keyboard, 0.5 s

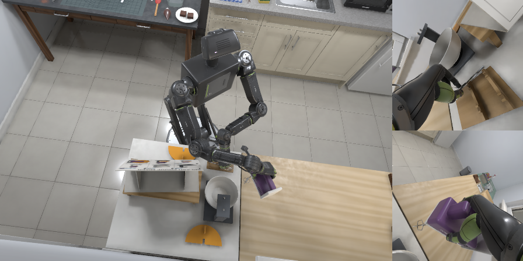R 443 1244 391, 7 97 -21, 94 1 34, 69, tips 15 4 124, 21 88 126, 5 88 126, -12 89 122, -27 85 109. L 281 1445 508, 25 96 -7, 13 4 99, 0, tips 15 -39 124, 16 -57 125, 7 -44 66, -10 -42 59, -21 -41 54. Base. Camera 2295, 7 89 46, 100 -8 0

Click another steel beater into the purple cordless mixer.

R> d45 w31 x15 L> d50 r24 k2 q4 j19 thumb 1 -5 -4 index 1 6 -4 middle 0 0 -2 ring -1 -1 -2 little 0 0 -2
